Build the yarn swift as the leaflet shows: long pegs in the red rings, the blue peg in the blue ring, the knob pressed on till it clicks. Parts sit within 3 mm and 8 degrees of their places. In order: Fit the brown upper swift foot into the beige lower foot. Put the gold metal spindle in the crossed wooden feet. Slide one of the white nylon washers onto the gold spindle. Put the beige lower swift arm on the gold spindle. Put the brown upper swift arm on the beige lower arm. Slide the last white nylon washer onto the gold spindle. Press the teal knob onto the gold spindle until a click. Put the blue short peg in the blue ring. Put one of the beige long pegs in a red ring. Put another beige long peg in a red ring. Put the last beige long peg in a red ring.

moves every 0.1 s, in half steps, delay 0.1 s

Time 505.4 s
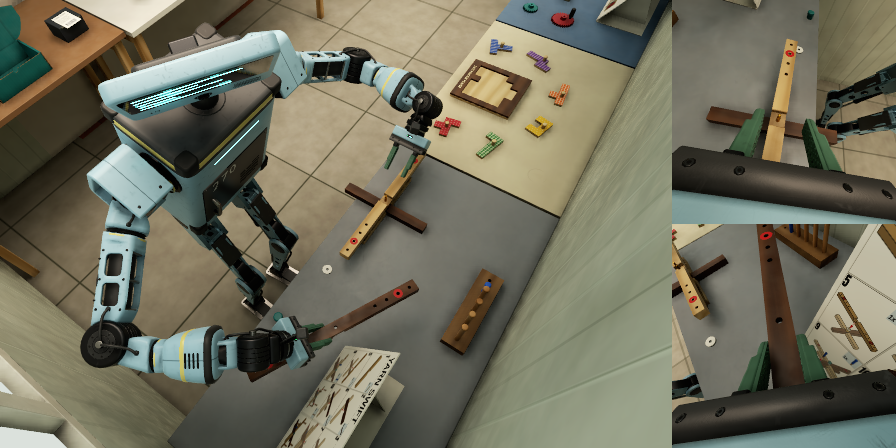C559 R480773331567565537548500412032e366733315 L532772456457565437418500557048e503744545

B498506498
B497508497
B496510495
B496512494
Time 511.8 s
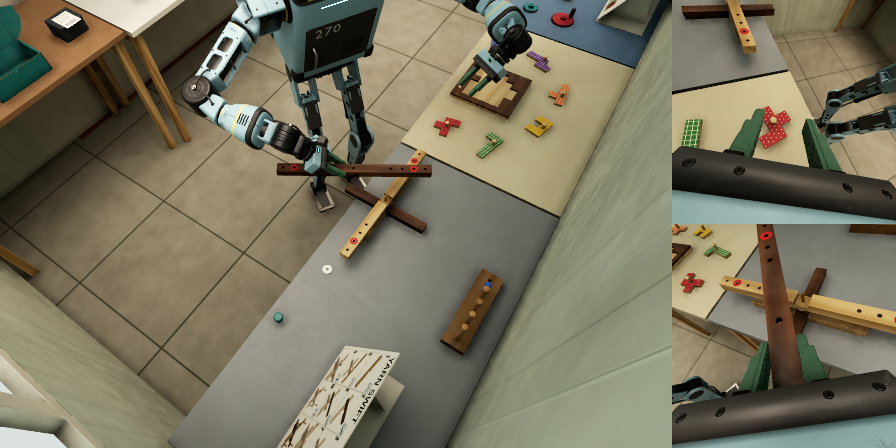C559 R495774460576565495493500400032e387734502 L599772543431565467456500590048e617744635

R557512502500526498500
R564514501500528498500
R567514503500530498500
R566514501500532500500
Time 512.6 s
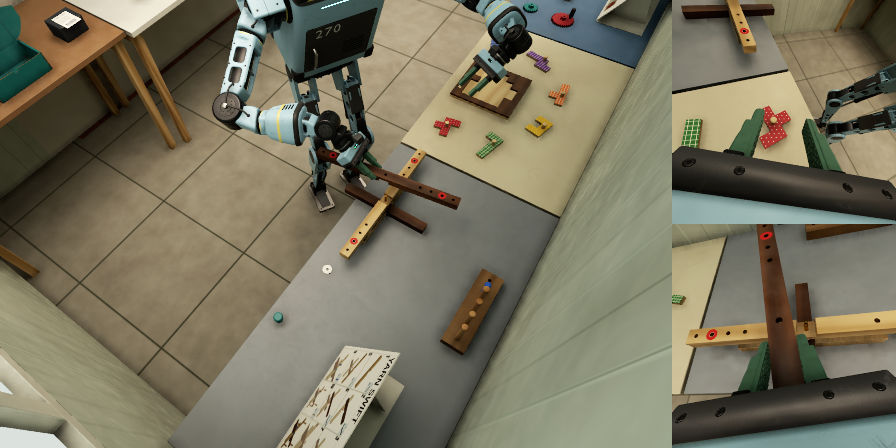C559 R521780461568564464453500412032e407746498 L599772543431565467456500590048e617744635

R534508502500518498500
R516504500
hold
R498498498500500500500
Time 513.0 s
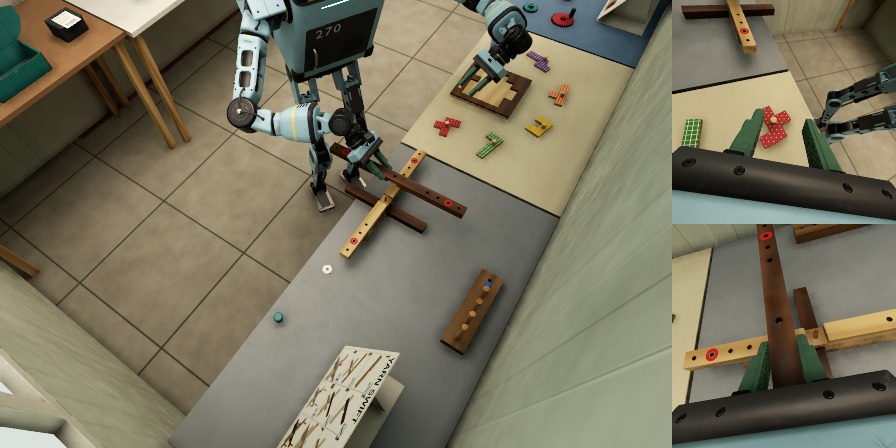C559 R527781461564564457444500417032e416752499 L599772543431565467456500590048e617744635

hold
R500500498
R493504489
R484508478
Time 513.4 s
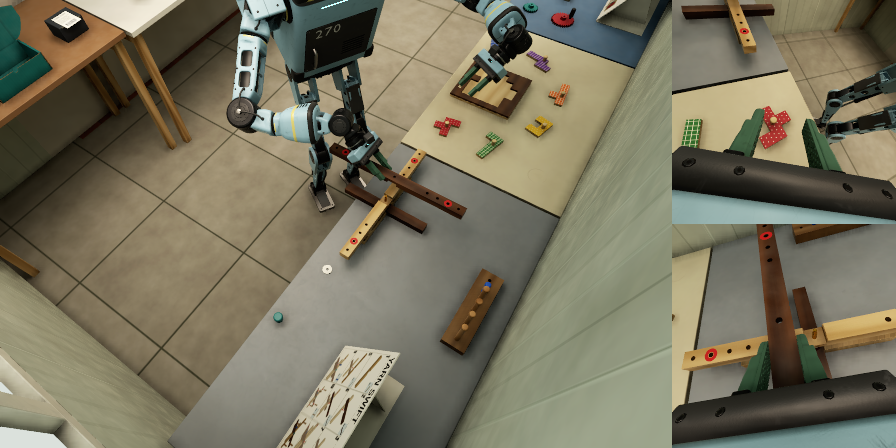C559 R526782460564564457444500417032e416751499 L599772543431565467456500590048e617744635

R476512464
R474516461500502500500
R476522466
R484528478e494496499
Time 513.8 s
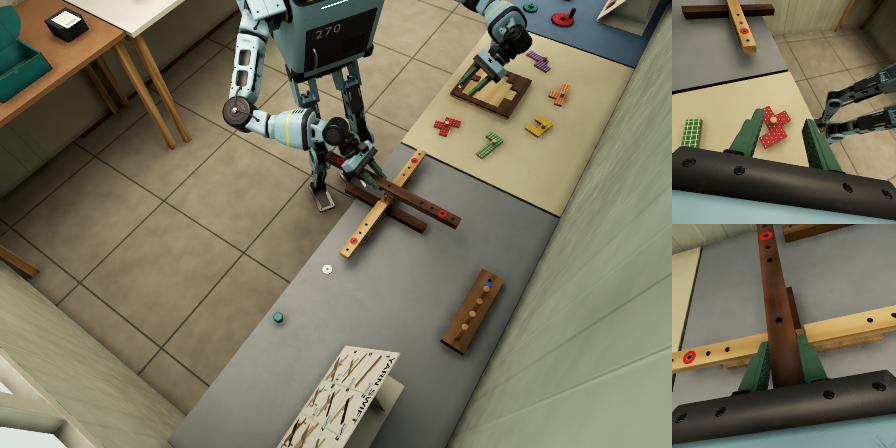C559 R522785453563564457443500418032e413750499 L599772543431565467456500590048e617744635

R493528489e498498500
R498520496500500500500e502504502
R500510502e502506502
hold
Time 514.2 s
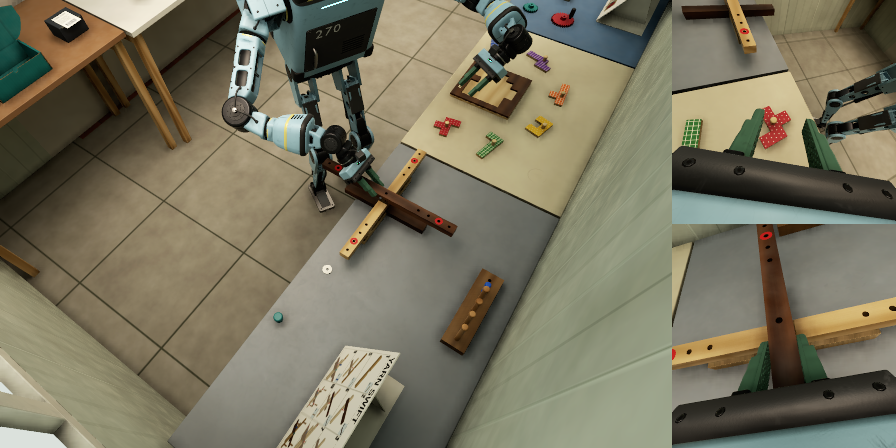C559 R520790451563565457443500418032e412750499 L599772543431565467456500590048e617744635

R500498500
hold
hold
R500504500
R500506500
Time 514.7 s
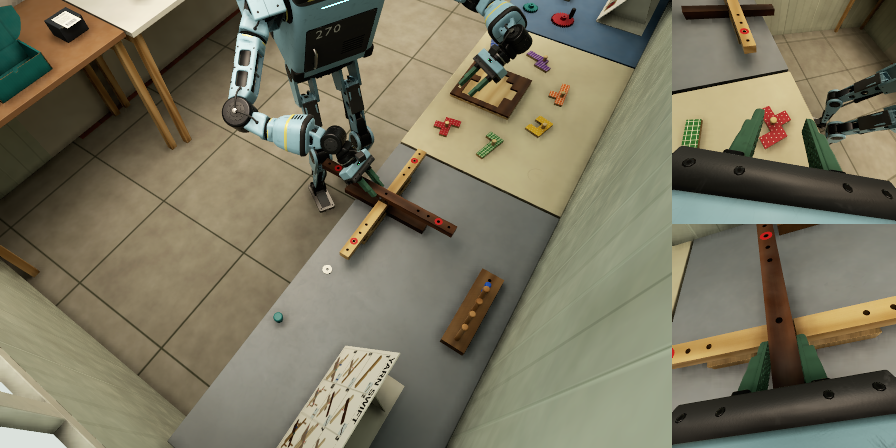C559 R520790451563565457443500418032e412751499 L599772543431565467456500590048e617744635

R500508500
R500508500
R500510502
R500508502
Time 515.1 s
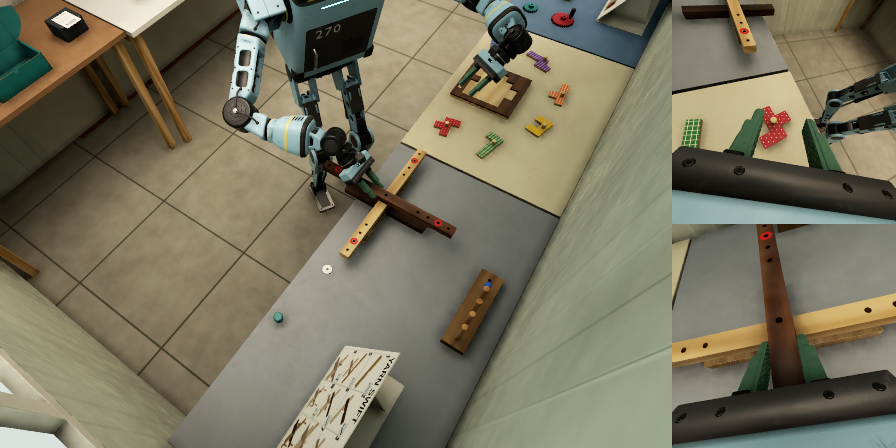C559 R520792451563565457443500418032e413752500 L599772543431565467456500590048e617744635

R500508500
R500508498
R500508500
R500508500
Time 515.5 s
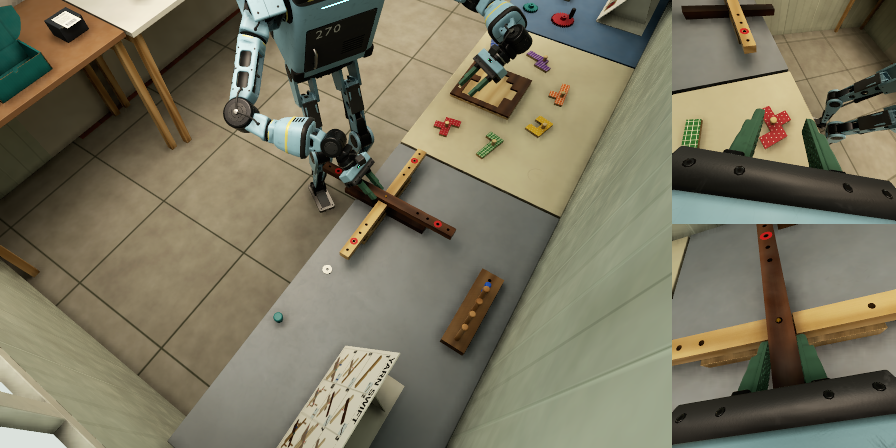C559 R520794451563565457443500418032e413753500 L599772543431565467456500590048e617744635

R500510500
R500510500
R500508500
R500508500
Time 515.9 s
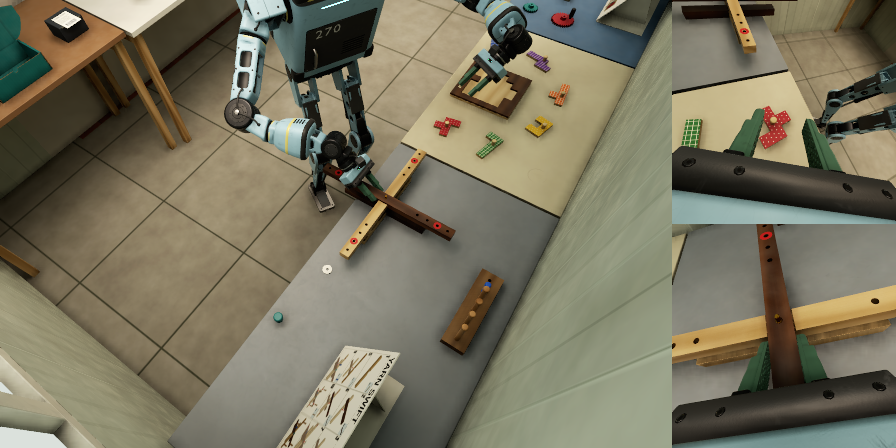C559 R520796451563565457443500418032e413754501 L599772543431565467456500590048e617744635

hold
hold
hold
R500500500500500502516
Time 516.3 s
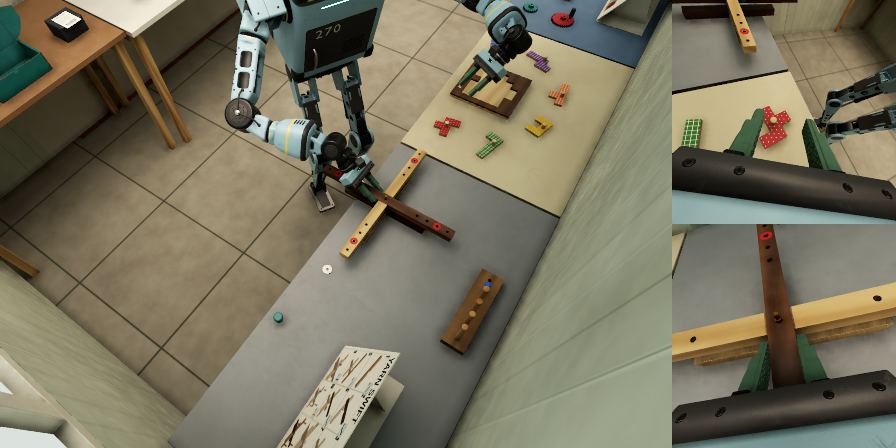C559 R520797451563564457443500418032e413754501 L599772543431565467456500590048e617744635

hold
hold
hold
hold
hold
